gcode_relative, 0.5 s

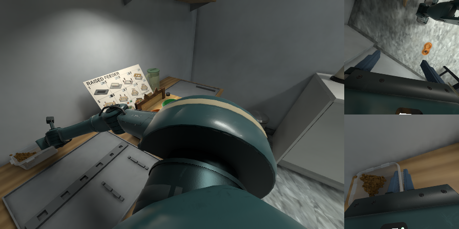R 763 -312 50, 81 -17 -56, -28 -95 -12, 12. L 242 410 274, 1 0 -100, -98 -18 -1, 110. Base. Head -73 37. Camera 55 -83 538, 24 -76 -60, -95 -30 0

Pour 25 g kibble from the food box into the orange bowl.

T1 G91 G1 X0.1 Y-0.2 Z-1.4 A0.0 B0.0 C0.0 S0.4
